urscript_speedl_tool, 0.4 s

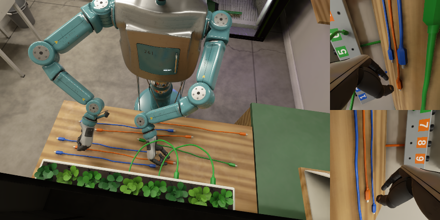R -375 917 258, -68 72 -16, 21 -2 -98, 7, tips 15 31 124, 16 63 125, 7 43 74. L 38 933 193, 78 55 -31, 37 1 93, 8, tips 15 -31 124, 15 -63 125, 6 -44 74. Base. Camera 975, 3 90 44, 100 -3 0

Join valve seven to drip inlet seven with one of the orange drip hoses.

speedl(in_tool([0.040, 0.005, 0.038, 0.13, -0.26, 0.13]), a=5) # right
rq_move(234) # right
set_thumb([0.000, 0.000, 0.000]) # right
set_index([0.000, 0.000, 0.000]) # right
set_middle([0.000, 0.000, 0.000]) # right
speedl(in_tool([0.018, 0.000, 0.008, 0.16, 0.00, 0.08]), a=5) # left
rq_move(234) # left
set_thumb([0.000, 0.000, 0.000]) # left
set_index([0.000, 0.000, 0.000]) # left
set_middle([0.000, 0.000, 0.000]) # left
set_base([0.000, 0.000, 0.000])
